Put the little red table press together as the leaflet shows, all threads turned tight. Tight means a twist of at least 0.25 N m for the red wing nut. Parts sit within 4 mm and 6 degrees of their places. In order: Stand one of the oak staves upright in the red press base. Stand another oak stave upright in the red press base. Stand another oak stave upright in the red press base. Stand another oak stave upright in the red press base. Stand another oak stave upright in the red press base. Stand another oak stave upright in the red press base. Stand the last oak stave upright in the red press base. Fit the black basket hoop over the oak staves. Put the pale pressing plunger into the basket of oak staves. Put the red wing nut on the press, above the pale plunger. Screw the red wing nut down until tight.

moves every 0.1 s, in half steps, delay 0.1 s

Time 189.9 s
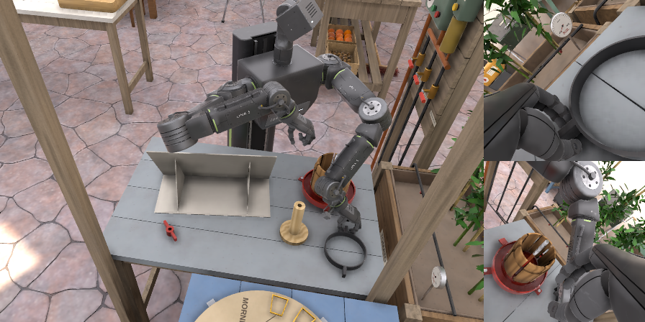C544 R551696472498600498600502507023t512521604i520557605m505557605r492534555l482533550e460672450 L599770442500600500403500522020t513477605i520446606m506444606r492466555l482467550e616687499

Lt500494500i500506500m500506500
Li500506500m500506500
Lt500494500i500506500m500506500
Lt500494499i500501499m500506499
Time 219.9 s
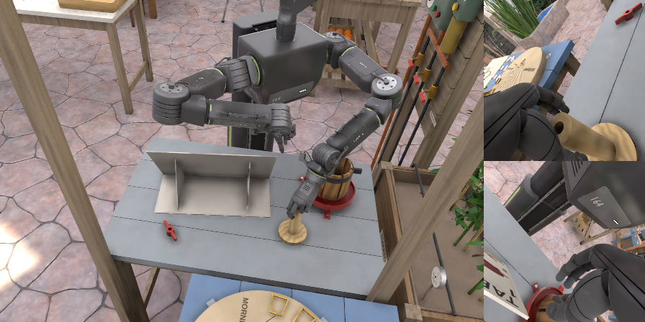C544 R539704475521598495515502599028t513519605i520559605m505559605r492534555l482533550e457649452 L552739439500600501564500577054t513494605i520428606m506428605r492467555l482467550e620666501

Lt500496500m500505500
Lt500496500i500504500m500505500
Lt500496500i500504500m500505500
Lt500496500i500504500m500506500
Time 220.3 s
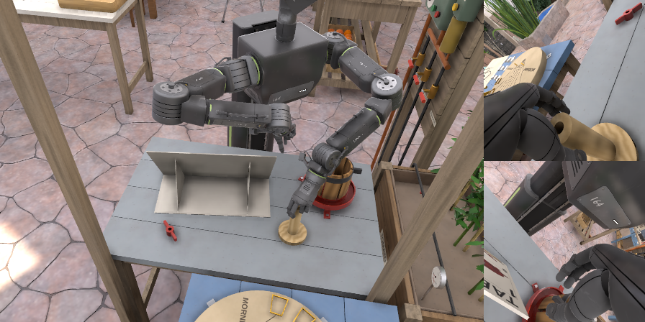C544 R539704475521598495515502599028t513519605i520559605m505559605r492534555l482533550e457649452 L552739439500600501564500577045t513490605i520431606m506434606r492467555l482467550e620666501

Lt500496500i500505500m500506500
Lt500496500i500505500m500506500
Lt500496500i500506500m500506500
Lt500495500i500506500m500503500
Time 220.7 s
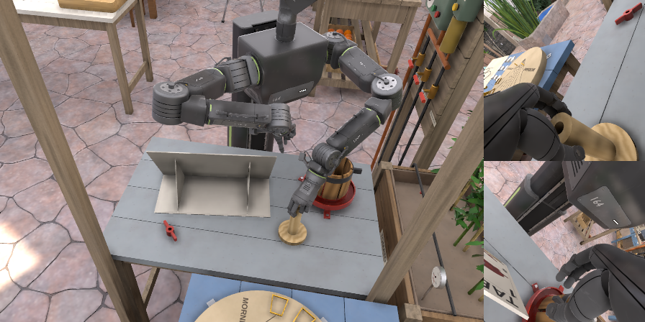C544 R539704475521598495515502599028t513519605i520559605m505559605r492534555l482533550e457649452 L552739439500600501564500577035t513486605i520436606m506440606r492467555l482467550e620666501

Lt500495500i500506500m500500499
Lt500500499i500506499
Lt500494499i500503499m499505499
Lt501487497i499506498m499509498r500499498l501500498
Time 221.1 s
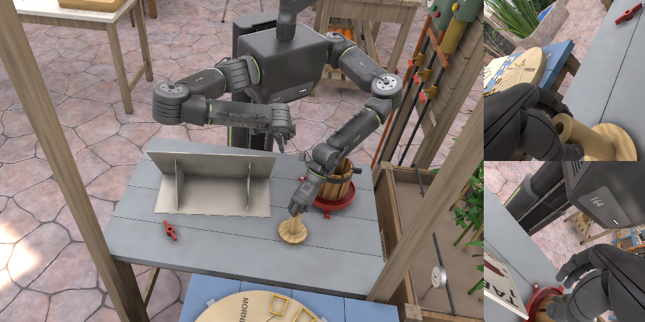C544 R539704475521598495515502599028t513519605i520559605m505559605r492534555l482533550e457649452 L552739439500600501564500577031t513485605i520442606m506441605r492467555l482467550e620666501

Lt501483497r500500497
Li499506499
Lr500500498l501500498
Li499507498m500508497r500500498
Lt501484496r500500498l500500498
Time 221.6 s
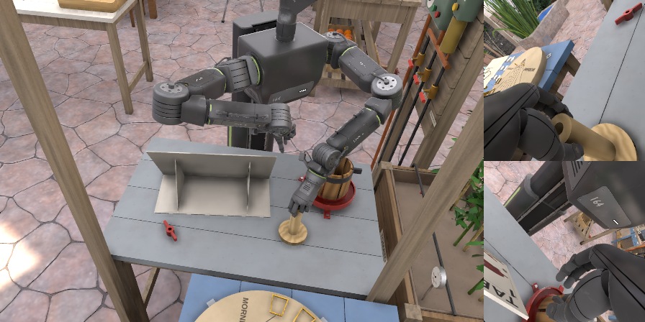C544 R539704475521598495515502599028t513519605i520559605m505559605r492534555l482533550e457649452 L552739439500600501564500577028t513483605i520443605m505442606r492466553l482467548e620666501

Lm500509497r500500498l500500498
Lt500483496r500500498
L501484506r500500498l500500498
L502458507t500482496r500499498
L505430517500502500500i499508498m500510496l500499499
L508414532t501482495l500499499e524440515
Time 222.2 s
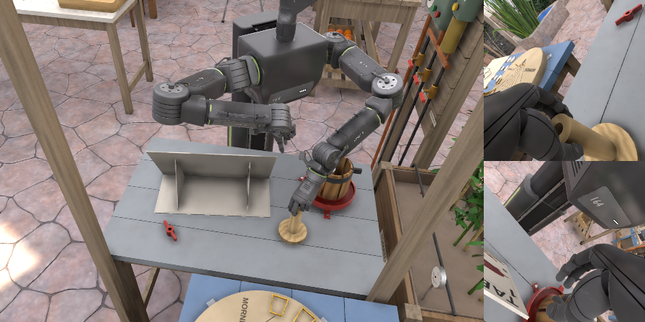C544 R539704475521598495515502599028t513519605i520559605m505559605r492534555l482533550e457649452 L552737439500600501564500577028t513483605i520443605m505442606r492466549l482467544e620665501

L511404553503506500500t501481495r499499499
L516400572504508501500t501480495i499509498m500511496l500499499
L519398588504512501500
L520398596504512501500r500499499
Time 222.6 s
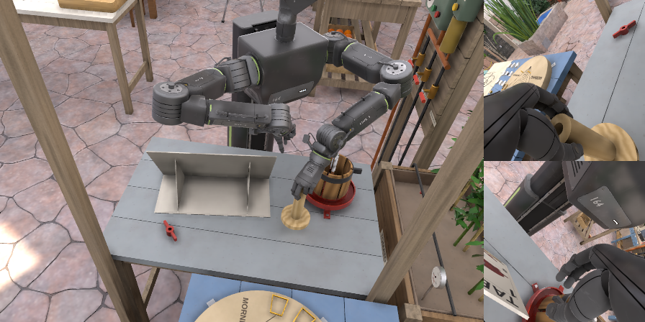C544 R539704475521598495515502599028t513519605i520559605m505559605r492534555l482533550e457649452 L553725444500600501565499576027t513483605i520443605m505443605r492465548l482466544e626654505

L523398599504512501500e554434557
L526400598506514502500
L533406596506516499500
L542412591504518501500
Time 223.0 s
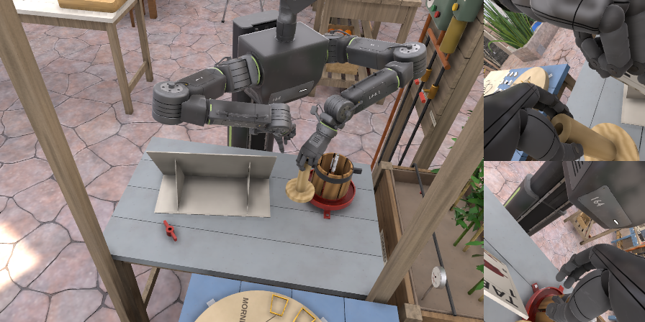C544 R539703475521598495515502599028t513519605i520559605m505559605r492534555l482533550e457648452 L556708459499600503570498571027t513483605i520443605m505443605r491464547l482465543e636643515

L554422583503522500500
L567432576502524501500
L581442569500528500500
L592452562497532500500e565526591
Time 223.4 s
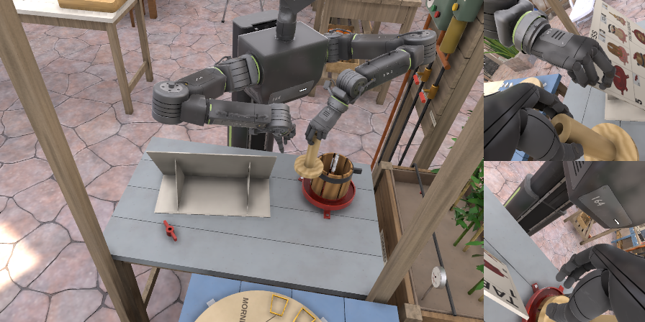C544 R539704475521598495515502599028t513519605i520559605m505559605r492534555l482533550e457648452 L565693475500600504578498562027t513483605i520443605m505443605r492464547l482465543e646640528

L605462555496536499500e561536593
L617472546494540501500e555546594
L605482536494536501500e541542577
L569490523
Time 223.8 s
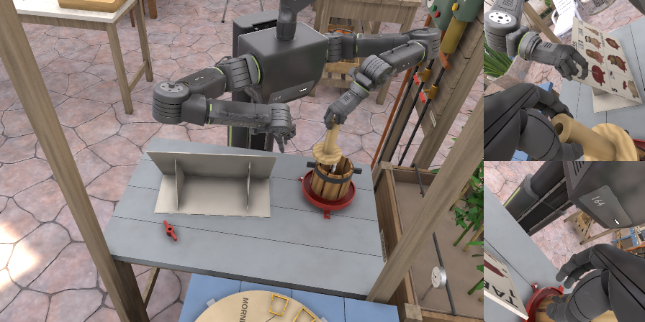C544 R539704475521598495515502599028t513519605i520559605m505559605r492534555l482533550e457648452 L579686483500600502587499549027t513483605i520443605m505443605r492464547l482465543e656645544

hold
hold
hold
hold
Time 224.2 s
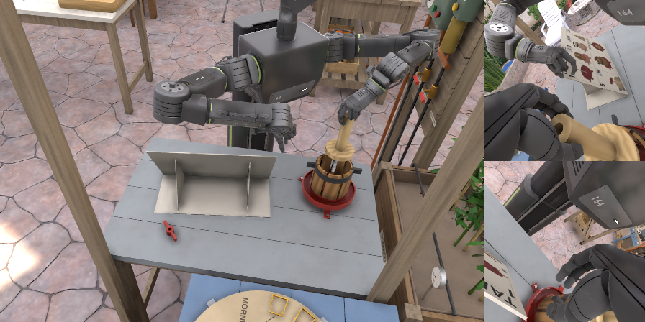C544 R539704475521598495515502599028t513519605i520559605m505559605r492534555l482533550e457648452 L590684487500600500593500537027t513483605i520443605m505443605r492464547l482465543e659648550

L497504500501492498500
L496512502500486497500
L496518502498486499500
L496520502
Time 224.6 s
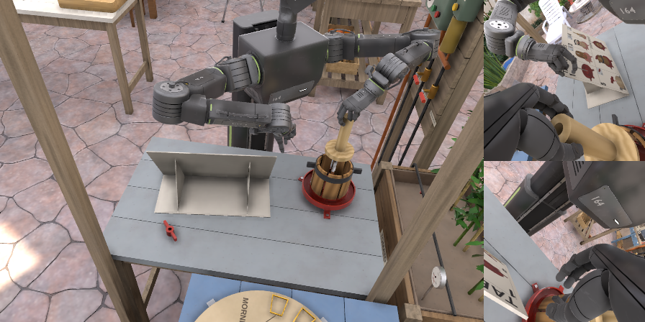C544 R539704475521598495515502599028t513519605i520559605m505559605r492534555l482533550e457648452 L590685487500600500592500539027t513483605i520443605m505443605r492464547l482465543e659648550

L499522502
L499520502
L500514503
hold
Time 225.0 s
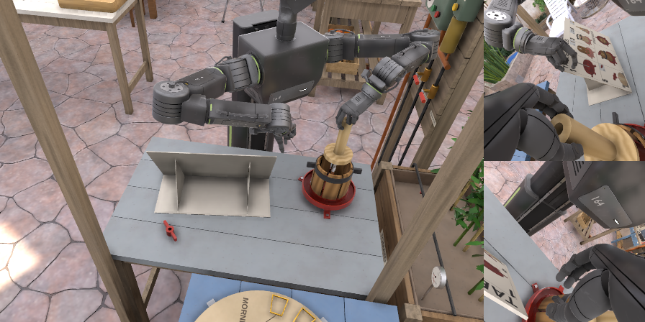C544 R539704475521598495515502599028t513519605i520559605m505559605r492534555l482533550e457648452 L589689486501600500590500543027t513483605i520443605m505443605r492464547l482465543e660649551

hold
hold
L497528503
L497556503500498500500
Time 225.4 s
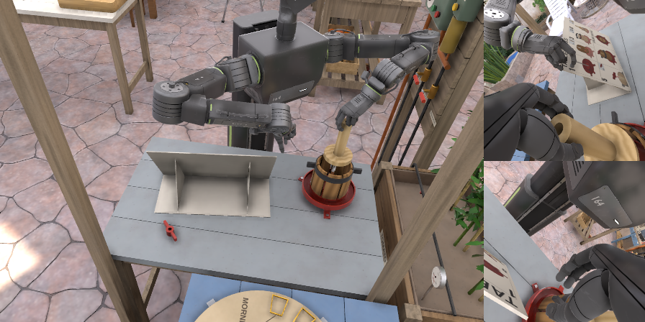C544 R539704475521598495515502599028t513519605i520559605m505559605r492534555l482533550e457648452 L589690487501600500590500543027t513483605i520443605m505443605r492464547l482465543e660650551

L499580504
L500584503500498500500e502532494
L500584503500498500500
L500584503
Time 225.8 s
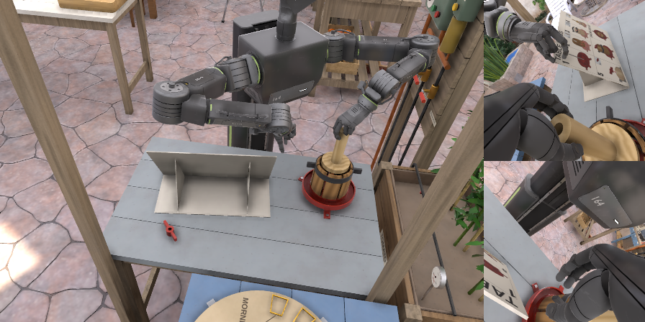C544 R539704475521598495515502599028t513519605i520559605m505559605r492534555l482533550e457648452 L589701487500600500590500544027t513483605i520443605m505443605r492464547l482465543e660655550

L499586504
L499586504500498500500
L500582503
L500578503m500512495e496532489
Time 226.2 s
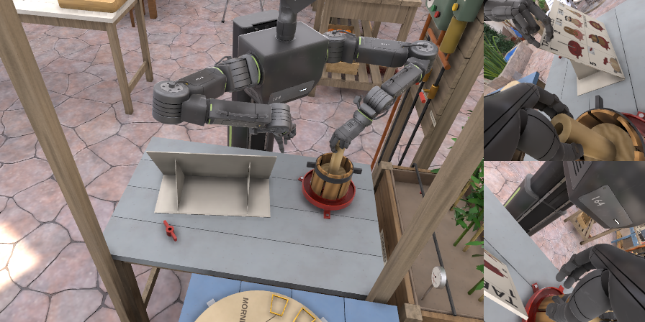C544 R539704475521598495515502599028t513519605i520559605m505559605r492534555l482533550e457648452 L589714487500600500589500545027t513483605i520443605m505443605r492464547l482465543e661661549

L500566503498498499500
L497554503
L497538503
L499528502t501484496i499506498m499509496
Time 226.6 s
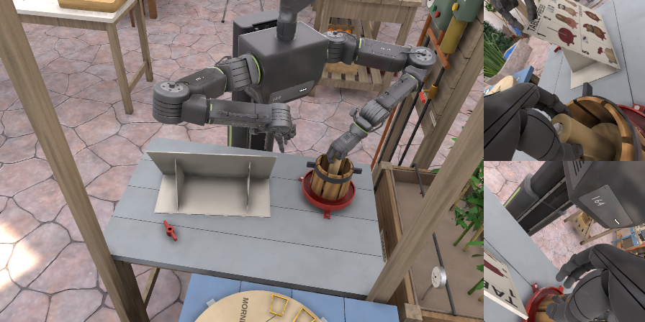C544 R539704475521598495515502599028t513519605i520559605m505559605r492534555l482533550e457648452 L589728487500600500589500546027t513483605i520443605m506443605r492464547l482465543e660666548

L500514503t500495499i500502499m500503499
Lt500501500i500499500m500499500
L500498503t500501500i500499500
Lt500502500i500498500m500498500
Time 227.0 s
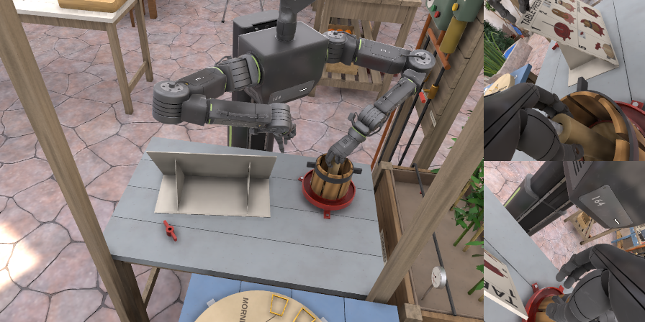C544 R539704475521598495515502599028t513519605i520559605m505559605r492534555l482533550e457648452 L589732487501600500589499546029t513484605i520442605m506442605r492464547l482465543e660668547

Lt500502500i500498500m500498500
Lt500505500i500493500m500493500r500501501l500500501
Lt500509500i500488500m500489500r500502503l501502502
Lt500507500m500490500r500501505l500501504
Lt500504500l500501503
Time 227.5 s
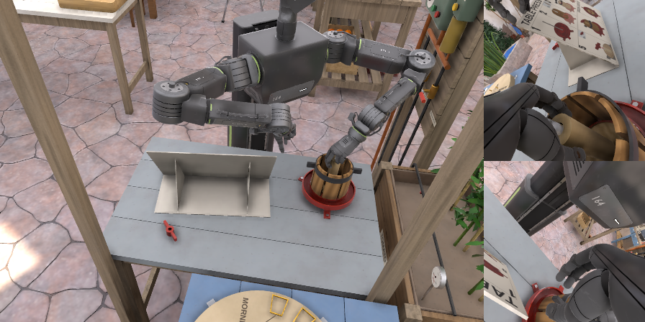C544 R539704475521598495515502599028t513519605i520559605m505559605r492534555l482533550e457648452 L589732487501600500589499546043t513489605i520435605m506434606r492465548l482466544e660668547

Lr500500502
L499478502r500500502l500500501
L499442502l501500501
L499406502r500500502l501500501
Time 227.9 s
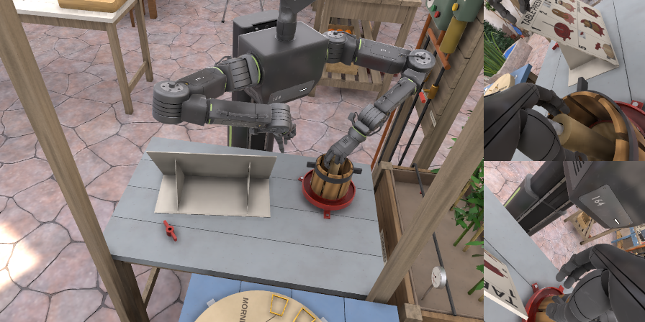C544 R539704475521598495515502599028t513519605i520559605m505559605r492534555l482533550e457648452 L589731487501600500589499546052t513494605i520429605m506429605r492466552l482467547e660668548

L499388502r500500502l500500501e502446510
L499404504l500500501e501456508
L499440504r500500502l500500501e499468504
L500474503l500500501
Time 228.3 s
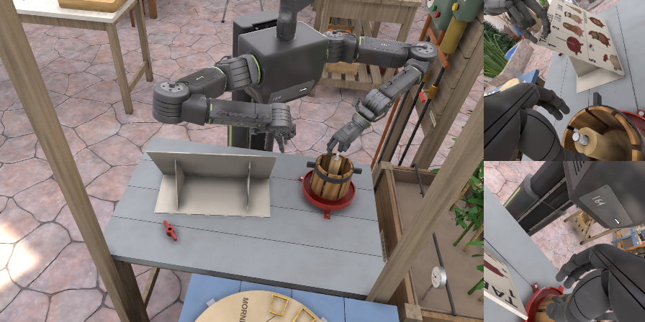C544 R539703475521598495515502599028t513519605i520559605m505559605r492534555l482533550e457648452 L589715487501600500589499546053t513494605i520429605m506429605r492466554l482467548e661660549

Ll500500501
hold
Ll501500501
R499498502
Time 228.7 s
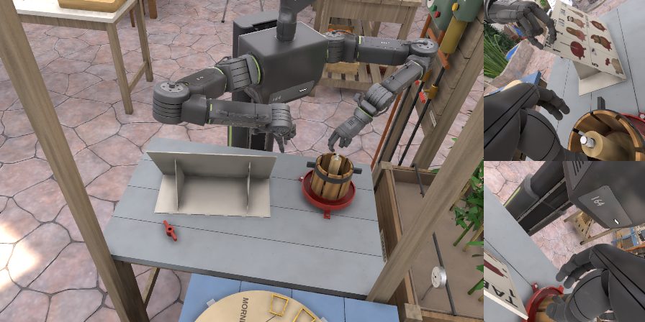C544 R539704475521598495515502599028t513519605i520559605m505559605r492534555l482533550e457648452 L589712487501600500589499546053t513494605i520429605m506429605r492466556l482467549e661658550

R499490502e503486500 L499492502e500494500
R499474502e503472500 L499476502e500480500
R500456503e503456500 L499456502e500462500
R500442503e501452498 L499442504e500452500
R499438504e501446498 L499436504e500444500
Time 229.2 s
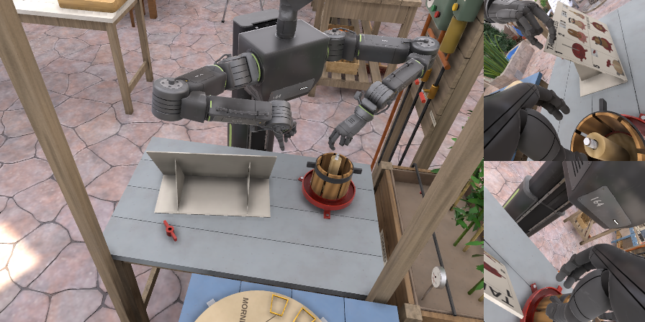C544 R539700475521598495515502599028t513519605i520559605m505559605r492534555l482533550e457645452 L589709487501600500589499546053t513494605i520429605m506429605r492466556l482467550e661655550

R499438502e501444498 L500438503e500444500
R499440502e501440498 L499440502e500442500
R499440502e503440500 L499440502e500442500
R500444503e503444500 L499444502e500444500
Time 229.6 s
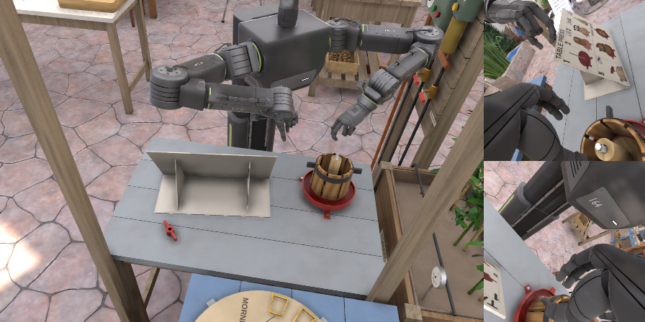C544 R539691475521598495515502599028t513519605i520559605m505559605r492534555l482533550e457635452 L589699487501600500589499546053t513494605i520429605m506429605r492466556l482467550e661646550

R500452503e503450500 L499452502e500452500
R500468503e503460497 L500468503e501462498
Re503474497 Le503476497
hold
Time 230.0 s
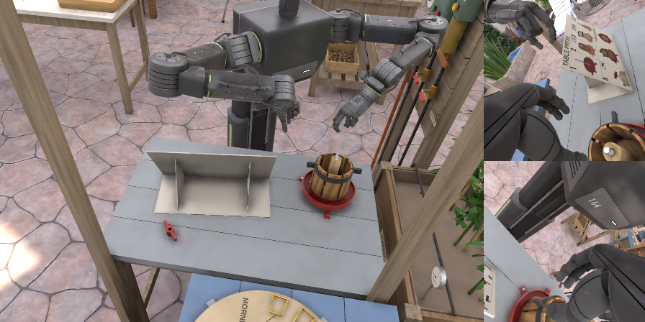C544 R539681475521598494515502599028t513519605i520559605m505559605r492534555l482533550e457627453 L589690487501600500589499546053t513494605i520429605m506429605r492466556l482467550e661637550

hold
L499498502
hold
hold
B496497501
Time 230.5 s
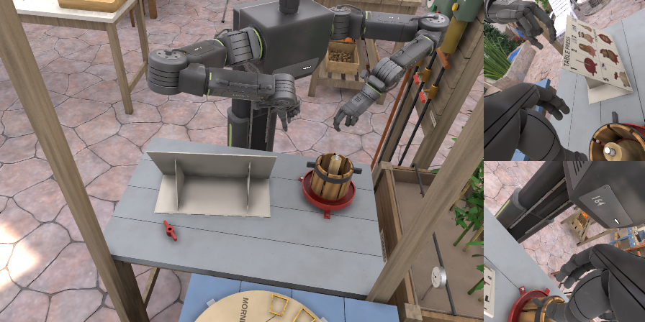C544 R539681475521598495515502599028t513519605i520559605m505559605r492534555l482533550e457625452 L589690487501600500589499546053t513494605i520429605m506429605r492466556l482467550e661636550

B487490502
B477482504
B474478505
B479482504
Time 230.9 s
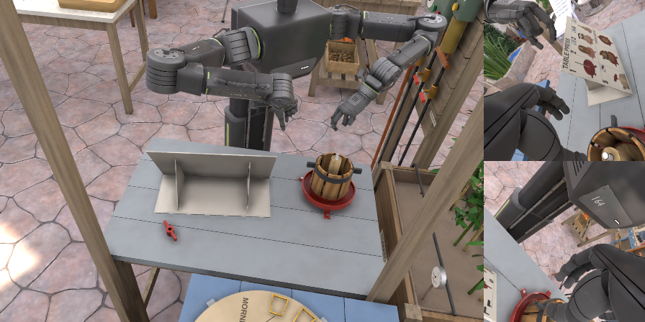C544 R536681477520598495514502599028t513519605i520559605m505559605r492534555l482533550e452625454 L586690489500600500589500547053t513494605i520429605m506429605r492466556l482467550e655636553

L494498501500500500500
hold
hold
hold
